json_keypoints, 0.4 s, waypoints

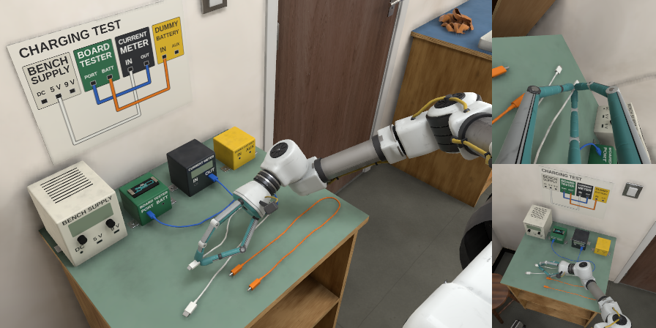R 514 0 868, -7 91 -41, 84 28 47, 3, tips 0 -7 199, 7 4 198, -7 5 200. Camera 13 280 1593, 60 -49 -64, -64 -77 -1
{"arm": {"points": [522.7, -109.1, 917.2, 504.8, -3.0, 862.8, 523.8, 3.3, 873.6], "thumb": [0.0, -7.3, 199.3], "index": [6.6, 3.8, 198.2], "middle": [-6.8, 5.2, 199.5]}}

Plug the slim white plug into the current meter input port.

{"arm": {"points": [511.6, -139.6, 911.1, 531.7, -32.4, 860.1, 549.2, -32.9, 869.9], "thumb": [0.0, -4.8, 198.3], "index": [6.1, 3.8, 198.7], "middle": [-3.8, 2.2, 198.5]}}
